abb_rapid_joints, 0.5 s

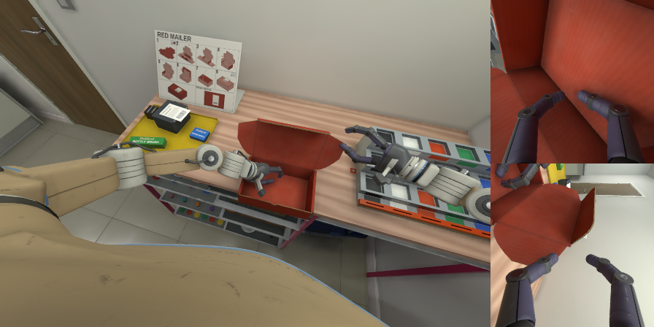R joints 35 48 -50 89 -21 21 46, 500 -160 1115, 50 85 -18, 7 16 98, 44, tips 0 -30 146, 0 30 147. L joints 39 19 -73 78 -26 -25 49, 431 11 904, 38 -56 -74, -41 61 -68, 19, tips 0 16 144, 0 -19 146. Torso joints 675. Base. Head 17 57. Camera 77 20 1532, 52 16 -84, 29 -96 0
T_ROB_R: MoveAbsJ [34.6,47.7,-50.3,88.6,-20.7,21.3,46.5], vmax, fine, tool0;
T_ROB_R: g_MoveTo 43.5;
T_ROB_R: Set_thumb [0.0,-30.3,145.8];
T_ROB_R: Set_index [0.0,29.8,146.7];
T_ROB_L: MoveAbsJ [38.9,19.2,-72.6,77.9,-25.6,-25.0,49.1], vmax, fine, tool0;
T_ROB_L: g_MoveTo 18.5;
T_ROB_L: Set_thumb [0.0,15.9,143.8];
T_ROB_L: Set_index [0.0,-19.3,146.1];
Set_torso [675.4];
Set_base [0.0,0.0,0.0];
Set_head [17.1,57.3];

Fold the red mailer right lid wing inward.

T_ROB_R: MoveAbsJ [31.4,46.9,-47.2,84.7,-23.7,25.7,59.5], vmax, fine, tool0;
T_ROB_R: g_MoveTo 49.3;
T_ROB_R: Set_thumb [0.0,-33.2,145.8];
T_ROB_R: Set_index [0.0,32.6,146.1];
T_ROB_L: MoveAbsJ [38.1,18.4,-73.5,74.9,-24.2,-23.4,47.6], vmax, fine, tool0;
T_ROB_L: g_MoveTo 59.4;
T_ROB_L: Set_thumb [0.0,56.7,148.7];
T_ROB_L: Set_index [0.0,-19.3,146.0];
